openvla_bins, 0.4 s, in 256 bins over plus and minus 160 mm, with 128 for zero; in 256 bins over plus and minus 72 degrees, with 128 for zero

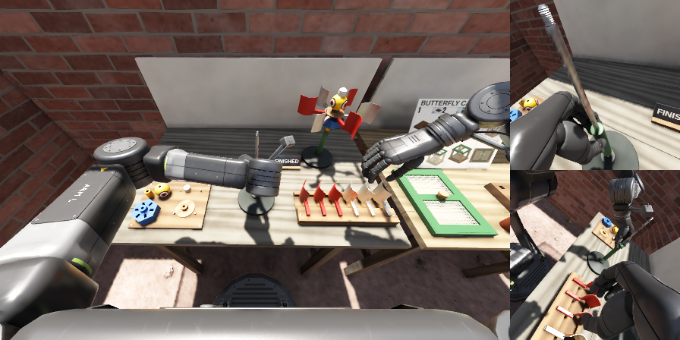R 335 20 453, 1 65 76, -100 -1 1, 34, tips 15 22 124, 21 72 125, 4 71 125, -12 72 122, -28 74 109. L 2 11 566, 26 33 91, 73 54 -41, 14, tips 15 -30 124, 21 -61 125, 3 -58 126, -12 -54 122, -28 -56 109. Base. Head 0 50. Camera 614, 0 -64 -77

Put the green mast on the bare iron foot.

128 128 128 128 128 128 91 128 128 128 128 128 128 128 128 128 128 128 128 128 128 128 127 130 131 125 129 127 1 128 128 128 128 128 128 128 128 128 128 128 128 128 128 128 128 128 128 128 128
